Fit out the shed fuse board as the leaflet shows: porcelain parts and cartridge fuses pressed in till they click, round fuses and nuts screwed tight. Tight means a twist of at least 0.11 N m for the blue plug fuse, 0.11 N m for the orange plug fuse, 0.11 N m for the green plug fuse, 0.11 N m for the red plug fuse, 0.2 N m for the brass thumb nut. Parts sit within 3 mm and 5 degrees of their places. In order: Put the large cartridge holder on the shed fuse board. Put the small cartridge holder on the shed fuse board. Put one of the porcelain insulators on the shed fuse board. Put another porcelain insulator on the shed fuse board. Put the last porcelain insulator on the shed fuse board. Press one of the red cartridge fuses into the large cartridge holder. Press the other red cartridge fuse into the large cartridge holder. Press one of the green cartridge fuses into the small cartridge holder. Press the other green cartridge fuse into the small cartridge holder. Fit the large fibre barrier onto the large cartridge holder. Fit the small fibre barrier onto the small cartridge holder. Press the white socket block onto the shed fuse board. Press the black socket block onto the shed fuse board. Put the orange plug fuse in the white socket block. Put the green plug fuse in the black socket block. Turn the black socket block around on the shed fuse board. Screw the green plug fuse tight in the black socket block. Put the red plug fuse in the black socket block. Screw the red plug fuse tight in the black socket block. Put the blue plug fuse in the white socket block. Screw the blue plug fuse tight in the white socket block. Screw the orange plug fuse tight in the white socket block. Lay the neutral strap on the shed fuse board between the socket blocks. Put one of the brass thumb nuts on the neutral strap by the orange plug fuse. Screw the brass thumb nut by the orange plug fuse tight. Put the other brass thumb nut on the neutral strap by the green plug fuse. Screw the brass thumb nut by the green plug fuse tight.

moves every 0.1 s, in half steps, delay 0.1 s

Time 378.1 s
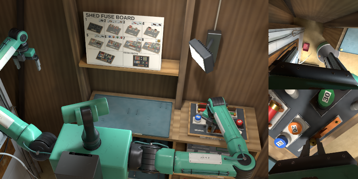C544 R604837515500600502568501427022e613782421 L350764566501600500599499486110e309745491

R501500499501624501500
R501500499501624501500
R503500497501624501500e501506501
R503500497501624501500
R503500497501624501500
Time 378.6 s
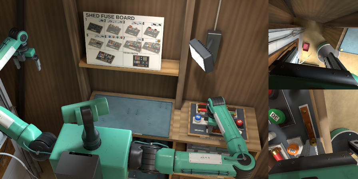C544 R604837515500600501465501406022e614783421 L350764566501600500599499486110e309745491

R501500496501624501500
R501500496501624501500
R501500496500624500500
R501500496500624500500
R501500496500624500500
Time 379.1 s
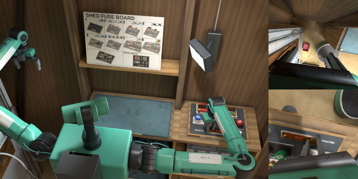C544 R604837515500600502400500490022e614783421 L350764566501600500599499486110e309745491

R500500494501624501500
R500500494501624501500
R500500494500624503500
R500500494500622503500
R499500496500624503500
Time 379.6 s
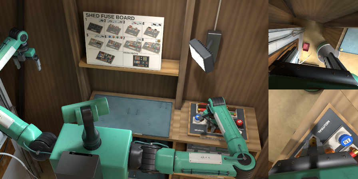C544 R604837515500600502447498585022e613782421 L350764566501600500599499486110e309745491

R499500496500620503500
R499500496500600503500
R499500496501576501500
R499500496500552500500
R499500496500534500500
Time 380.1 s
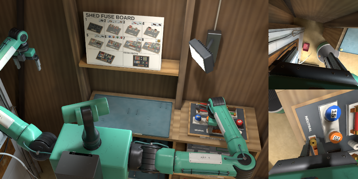C544 R604837515500600502530498595022e614782421 L350764566501600500599499486110e309745491

R499500496500518500500
hold
hold
R500498497500500500500
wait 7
R499498499500500500510
hold
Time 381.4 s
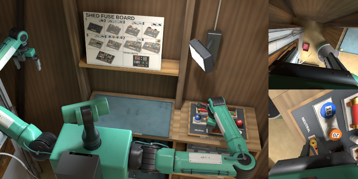C544 R604837515500600502539499592022e613782421 L350764566501600500599499486110e309745491

hold
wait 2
R500500497
R500502497500502500500
R500490497
R499472499
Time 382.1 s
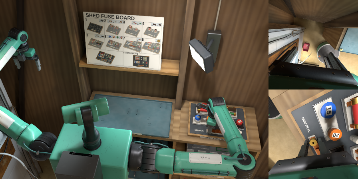C544 R604838515500600501540499592032e614782421 L350764566501600500599499486110e309745491

R480456500500496500500
R452450503500490500497
R418458506500484500500
R391474511500482500500
R376488512500480500500
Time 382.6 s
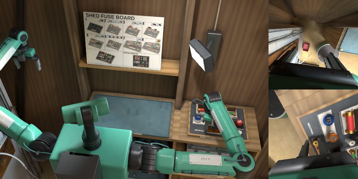C544 R595828516500600502534499594029e614787425 L350764566501600500599500486110e309745491

R373496512499480501500e495582591
R373498512499480501500e492554593
R373498512500480500500e489526596
R373498512501480501500e486506596
R373498512500480503500e482492601
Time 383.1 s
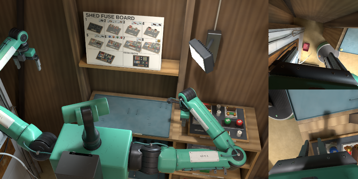C544 R562827519501600501517499599029e613803447 L350764566500600500599500486110e309745491

R373500512499480501500e477478609
R373500512499478501500e470464613
R370500512500480503500e458458616
R373498512500480503500e451458615
R373498512500480503500e437458618
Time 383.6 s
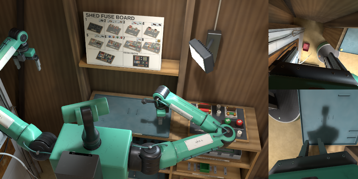C544 R529827523501600501498499600029e605797475 L350764566501600500599499486110e309745491

R373500512499480501500e426458618
R371498513499482501500e416472616
R373500512500482503500e404490608
R373500512500480503500e395500601
R373498512500480503500e387488591
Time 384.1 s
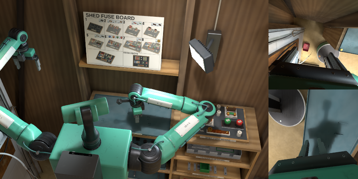C544 R496826526501600500480500598029e585788506 L350764566501600500599499486110e309745491

R373500512500480503500e390462577
R374500511501482501500e386462567
R376498512501482501500e383478559
R374498511500480503500e379496552
R378502512500482503500
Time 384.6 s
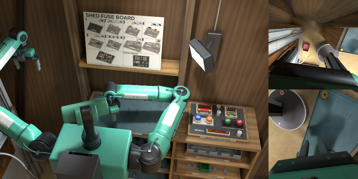C544 R462827529501600500464500593029e554781526 L350764566501600500599499486110e309746491

R384508512500484503500
R400520510501486501500
R419530508501486501500
R445534505500490503500
R466532503500494503500
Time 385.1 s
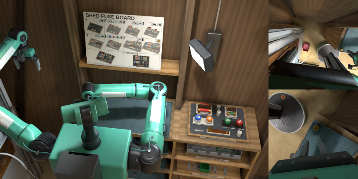C544 R434830532501600500450500587029e527782534 L350764566501600500599499486110e309745491

R484522502501496501500
hold
hold
hold
hold
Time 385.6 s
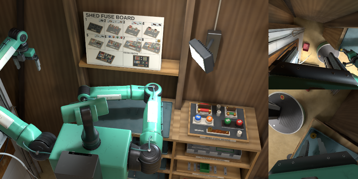C544 R429835533500600500447500585029e522785534 L350764566501600500599499486110e309745491

hold
R504498499
hold
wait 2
R497508497500494500500
R491518497500486500500
